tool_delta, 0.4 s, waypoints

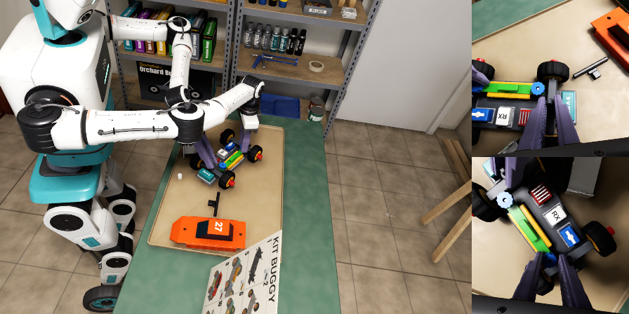R 106 831 861, 0 100 0, -16 0 99, 27. L -6 828 761, 45 87 -22, -45 0 -89, 15. Base. Camera 901, 7 72 69, 100 -9 0

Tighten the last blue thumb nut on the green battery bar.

R500499500501500465492 L500500500500500500485 B500500500
